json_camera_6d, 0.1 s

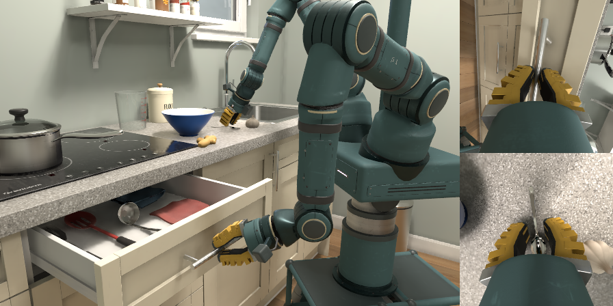R -6 -124 1439, -44 75 49, 55 -21 81, 25. L -15 198 758, -89 37 28, -37 -93 4, 8. Camera 420, 0 -97 -25
{"right": {"position": [-0.006, -0.124, 1.439], "rotation": [-0.706, -0.629, 0.325, 0.554, -0.205, 0.807], "gripper": 0.025}, "left": {"position": [-0.015, 0.198, 0.758], "rotation": [-0.276, 0.067, -0.959, -0.374, -0.926, 0.043], "gripper": 0.008}}

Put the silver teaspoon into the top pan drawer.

{"right": {"position": [-0.009, -0.113, 1.445], "rotation": [-0.704, -0.631, 0.326, 0.557, -0.205, 0.805], "gripper": 0.024}, "left": {"position": [-0.013, 0.201, 0.757], "rotation": [-0.274, 0.066, -0.960, -0.381, -0.923, 0.045], "gripper": 0.002}}
